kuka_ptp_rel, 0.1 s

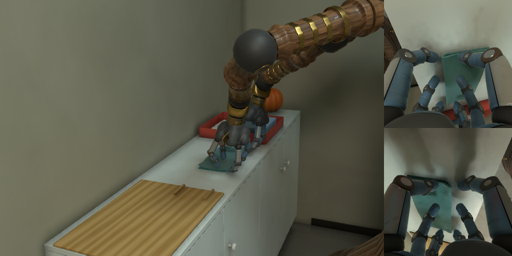R joints -71 82 122 109 129 62 -11, 610 -9 797, 24 18 -95, -72 69 -5, 60, tips 0 -40 179, 40 0 179, 0 40 179, -40 0 179. L joints 52 82 -124 115 54 -50 -58, 606 193 797, 24 -17 -96, 71 70 5, 60, tips 0 39 179, 40 0 179, 0 -40 179, -40 0 179. Torso joints 373. Base. Camera 56 1579 1391, 43 -85 -29, -90 -44 -4

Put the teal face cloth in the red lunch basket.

R: PTP_REL {A1 -0.02, A2 0.24, A3 -0.18, A4 0.26, A5 -0.23, A6 0.15, A7 -0.02}
R: GRIP(62.8)
R: SET_thumb({thumb_x 0.0, thumb_y -3.1, thumb_z 0.0})
R: SET_index({index_x 2.9, index_y 0.0, index_z 0.0})
R: SET_middle({middle_x 0.0, middle_y 2.5, middle_z 0.6})
R: SET_ring({ring_x -2.9, ring_y 0.0, ring_z 0.0})
L: PTP_REL {A1 0.05, A2 0.17, A3 0.10, A4 0.17, A5 0.16, A6 -0.06, A7 -0.01}
L: GRIP(59.9)
